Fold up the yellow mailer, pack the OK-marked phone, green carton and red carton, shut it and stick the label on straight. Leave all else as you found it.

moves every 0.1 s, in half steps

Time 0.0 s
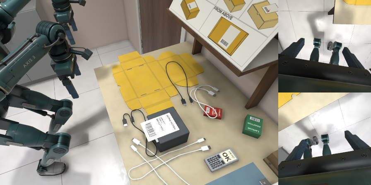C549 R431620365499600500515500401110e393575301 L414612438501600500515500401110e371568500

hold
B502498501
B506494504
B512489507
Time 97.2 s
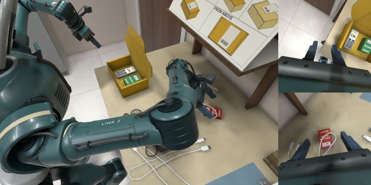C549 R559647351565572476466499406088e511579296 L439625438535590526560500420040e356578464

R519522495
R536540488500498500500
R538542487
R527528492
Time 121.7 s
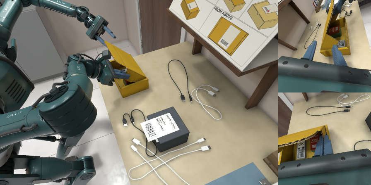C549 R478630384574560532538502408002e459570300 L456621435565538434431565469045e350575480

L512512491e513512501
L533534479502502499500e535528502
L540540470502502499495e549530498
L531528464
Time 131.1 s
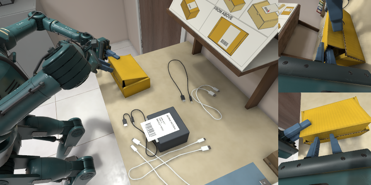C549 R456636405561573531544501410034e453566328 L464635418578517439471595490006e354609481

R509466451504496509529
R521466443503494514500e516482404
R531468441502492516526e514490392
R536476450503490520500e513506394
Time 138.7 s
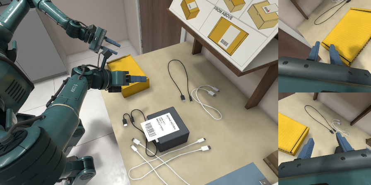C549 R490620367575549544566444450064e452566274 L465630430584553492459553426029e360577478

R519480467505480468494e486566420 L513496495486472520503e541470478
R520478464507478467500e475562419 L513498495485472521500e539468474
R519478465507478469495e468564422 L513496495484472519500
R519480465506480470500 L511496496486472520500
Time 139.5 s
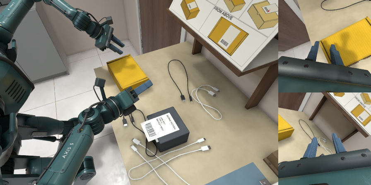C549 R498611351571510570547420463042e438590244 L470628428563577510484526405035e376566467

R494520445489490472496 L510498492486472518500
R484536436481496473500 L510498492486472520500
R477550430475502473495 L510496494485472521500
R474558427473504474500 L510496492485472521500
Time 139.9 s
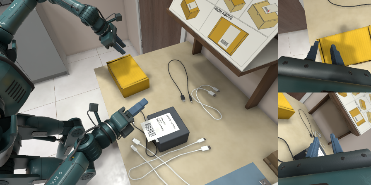C549 R493620337571507570531407478033e424598234 L472628427548587513503514401035e383565461

R474560427473504474495 L510496492486472520505e533496470
R474560427473506474500e431510471 L510496492486472518500e533496468
R474560428473506474497e437502477 L510496492486472518500
R485550444477504479500e457496484 L510496492486472520500
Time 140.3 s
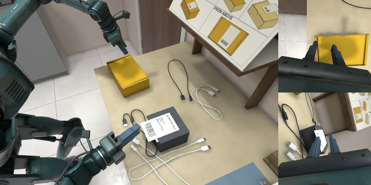C549 R488633321575507565512401497025e409601228 L474627425532594512522505403040e390565455

R496538461481502484500e483494496 L509494490486472520500
R505524485487502490500e510492503 L510496492486474518500
R511512500e517496504 L510496492488476518500
R508504503499500498500 L506498493490482513500
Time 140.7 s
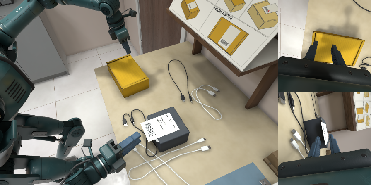C549 R489637318576507564506400504025e409600228 L476626423516598508540501408040e397567448

L504498494495488508500
hold
hold
L500500500
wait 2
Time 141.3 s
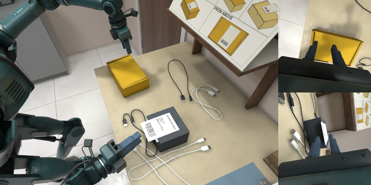C549 R489637318576507564506400504025e409600228 L477626423513599507543500410040e399568446

hold
L498498501
hold
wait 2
R513504510
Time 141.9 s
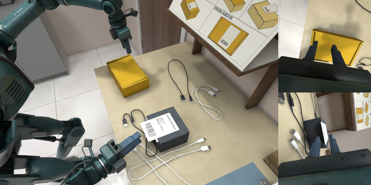C549 R489637318576507564506400504025e409600228 L476625423513599507543500410040e399567446

R523506521
R524506523
R518504514
R515502511500502500500
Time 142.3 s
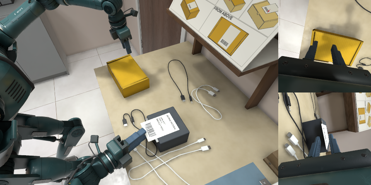C549 R493638322576507564506400504025e416600230 L476625423513599507543500410040e399567446

R513500512
R509500507
hold
hold
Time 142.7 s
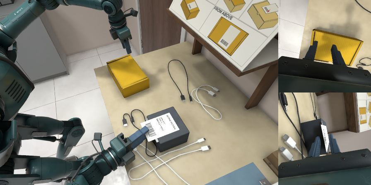C549 R495638324577507564506400504025e419600232 L476625423513599507543500410040e399567446

R500500500500500500475
hold
hold
hold
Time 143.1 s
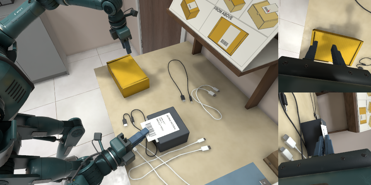C549 R495638324577507564506400504001e419600232 L476625423513599507543500410040e399567446

hold
hold
hold
hold
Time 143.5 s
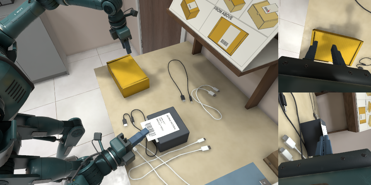C549 R495638324577506564506400503000e419600232 L476625423513599507543500410040e399567446

R498488501
R500474500
R499464498
R499464498
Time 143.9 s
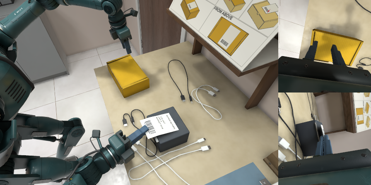C549 R495633324577507564506400504000e417599231 L476625423513599507543500410040e399567446

R497470499
R496476501
R493476509500498500500
R490476523
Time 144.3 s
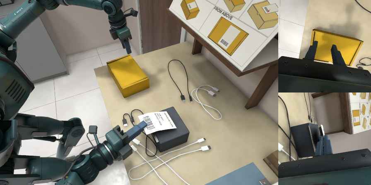C549 R494627325576507564506400504000e414599230 L476625423513599507543500410040e399567446

R486488546500496500500
R482504569500494500500
R480514587500492500500
R479518594500492500500
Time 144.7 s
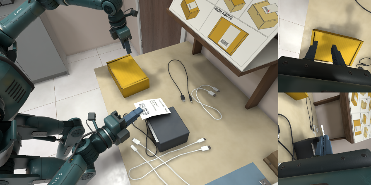C549 R490628341573507568506400504000e425599235 L476625423513599507543500410040e399567446

R473514596e594496565
R467508597500498500500
R461502594
R459502593
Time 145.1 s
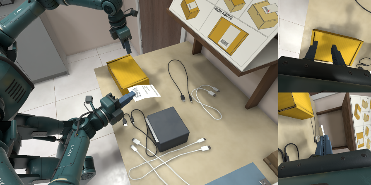C549 R483630361572507569506400505000e445599251 L476625423513599507543500410040e399567446

R458500591498498501500e569506600
R456500590e561504607
R453498589500498500500e551510609
R452498592e543514612
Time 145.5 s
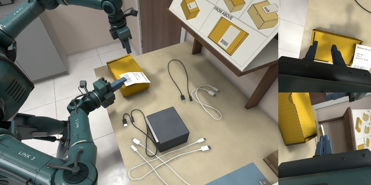C549 R474630381571508570506400505000e458601273 L476625423513599507543500410040e399567446

R456500586500498500500e531514608
R461500575500498500500e520508597
R469500557
R480498538500498500500
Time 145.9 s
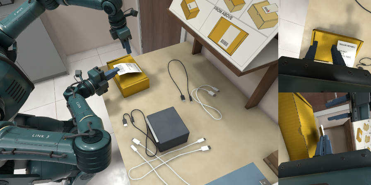C549 R466630396570508571506400505000e463603294 L476626423513599507543500410040e399568446

R489500517
hold
R501500502
hold
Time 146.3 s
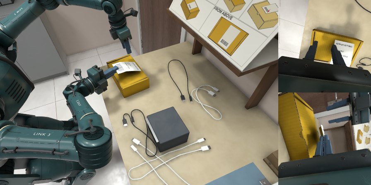C549 R466630397570508571506400505000e464604296 L476625423513599507543500410040e399567446

R500502500 L503502497
R503516501 L514508475
R506532504 L526516451
R503532503 L534522438
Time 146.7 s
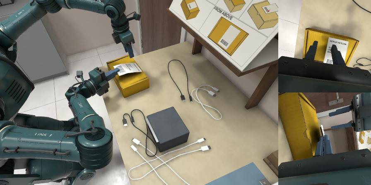C549 R466634398570508571506400506000e463606297 L480628416513599507543500410040e402569442

R500524500 L533524440
R500522500 L526532451
R500520500 L519540467e520518469
R500512500 L511546483
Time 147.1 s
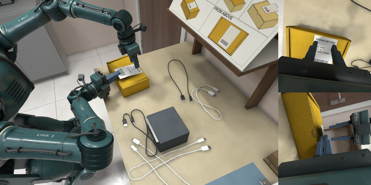C549 R466638398570508571506400505000e463609297 L485635407513599507543501410040e408574433

L504542494
L500534500
L501522502
L498512501498498501500
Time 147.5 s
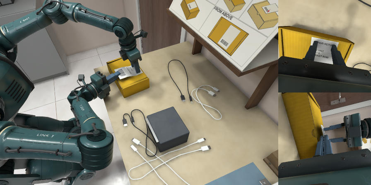C549 R466638398570508571506400505000e463609297 L485641406514599506543500410040e409577433

R500500500500502500514
R500498500
R500496500
hold
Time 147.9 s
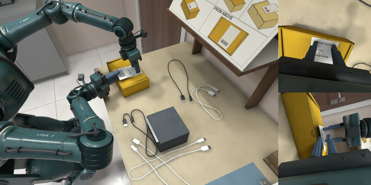C549 R466638398570508570506400505014e463609297 L485641406513599506544500410040e409577433

R500500500 L500508500500500500500
R496500495
R488498485e501496491
R483496468e500492478
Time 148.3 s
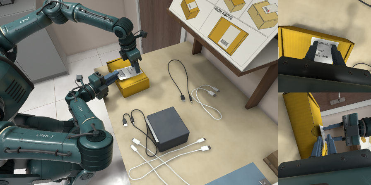C549 R464637395570508571506400505014e463609297 L485641406513599506544500410040e409577433

R484490453e498490462
R502484439e494480436
R529476431500500500504 L498506501
R549476427 L496494500
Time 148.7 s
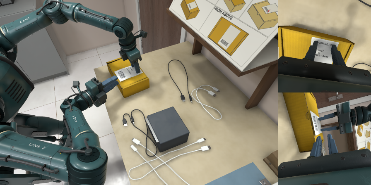C549 R467633382570508571506400505018e461605283 L485641406513599506544500410040e409577433

R560480428500500500508 L490482495
R562486429e457468394 L466480483
R562490429500500500504 L447494473
R550494442 L458514480
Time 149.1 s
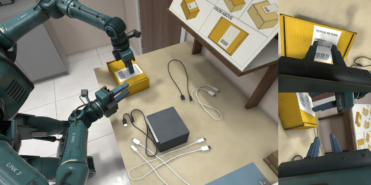C549 R479630367570508571506400505030e452599261 L477639402514599506544500410040e406573437

R535498458 L482526492
R518498480 L495522498
R506498493 L498506501
L495492498e497490497
